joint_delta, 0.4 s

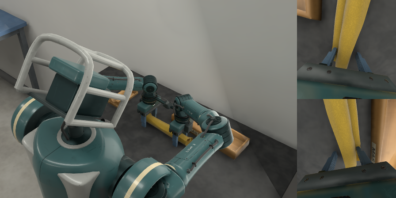R joints 92 7 -115 67 -77 67 -31, 525 -19 14, 0 1 -100, 100 -3 0, 60. L joints 72 30 -81 78 75 -87 -44, 531 158 15, 0 1 -100, -100 3 0, 60. Torso joints 415. Base. Camera -323 -525 1050, 60 48 -64, 63 -78 1

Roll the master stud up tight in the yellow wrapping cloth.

R500497500497503505498460 L501497499496500496499460 B500500500
